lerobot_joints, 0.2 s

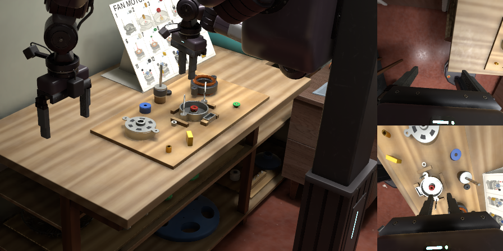R joints 5 -4 4 97 -19 -103 -59, 473 -206 143, 0 0 -100, 96 -27 0, 33. L joints -38 128 8 115 -46 12 136, 401 370 251, 0 0 -100, 0 -100 0, 110. Torso joints 851. Base. Camera -478 1218 953, 47 -72 -50, -82 -57 6
{"right_j1.pos": 5.4, "right_j2.pos": -3.7, "right_j3.pos": 3.7, "right_j4.pos": 96.9, "right_j5.pos": -19.5, "right_j6.pos": -102.9, "right_j7.pos": -58.9, "right_grip.pos": 30, "left_j1.pos": -38.2, "left_j2.pos": 127.5, "left_j3.pos": 7.9, "left_j4.pos": 115.1, "left_j5.pos": -45.8, "left_j6.pos": 12.1, "left_j7.pos": 135.8, "left_grip.pos": 100, "t1.pos": 851.0, "forward.pos": 0.0, "left.pos": 0.0, "turn_left.pos": 0.0}

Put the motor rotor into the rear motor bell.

{"right_j1.pos": 13.5, "right_j2.pos": -3.4, "right_j3.pos": 3.7, "right_j4.pos": 89.8, "right_j5.pos": -18.8, "right_j6.pos": -103.9, "right_j7.pos": -59.1, "right_grip.pos": 30, "left_j1.pos": -38.2, "left_j2.pos": 127.5, "left_j3.pos": 7.8, "left_j4.pos": 115.2, "left_j5.pos": -45.8, "left_j6.pos": 12.1, "left_j7.pos": 135.8, "left_grip.pos": 100, "t1.pos": 851.0, "forward.pos": 0.0, "left.pos": 0.0, "turn_left.pos": 0.0}
